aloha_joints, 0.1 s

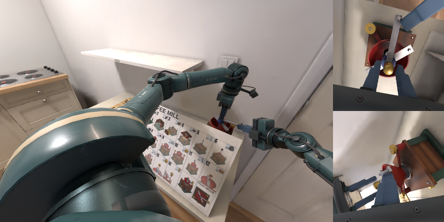R joints 78 -5 -90 51 -61 25 -131, 581 237 187, 25 87 -43, -17 -40 -90, 0. L joints 88 45 -80 71 -94 97 -43, 562 324 205, 0 0 -100, -93 -37 0, 30. Torso joints 408. Base. Head 57 34. Camera 77 74 554, 45 69 -56, 84 -54 0
[1.529, 0.781, -1.396, 1.232, -1.649, 1.693, -0.744, 0.27, 1.357, -0.088, -1.575, 0.894, -1.070, 0.433, -2.285, 0.00, 0.408, 0.000, 0.000, 0.000, 0.998, 0.599]

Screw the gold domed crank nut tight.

[1.524, 0.779, -1.383, 1.229, -1.653, 1.703, -0.232, 0.27, 1.359, -0.088, -1.576, 0.894, -1.070, 0.433, -2.284, 0.00, 0.408, 0.000, 0.000, 0.000, 0.998, 0.599]
